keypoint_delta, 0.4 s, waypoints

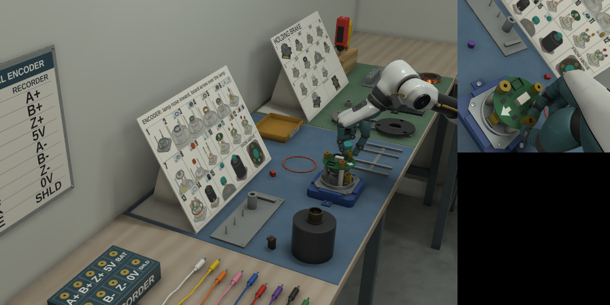R 316 687 1329, 0 100 -1, -100 0 5, 4, tips 16 34 124, 16 60 125, 6 45 63, -10 43 56, -22 42 51. Base. Camera 797, 0 46 89, 100 0 0

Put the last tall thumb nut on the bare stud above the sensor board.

R499501497489499489514499518t501514495i502485495m500500500r500500500l501499500 B501500500
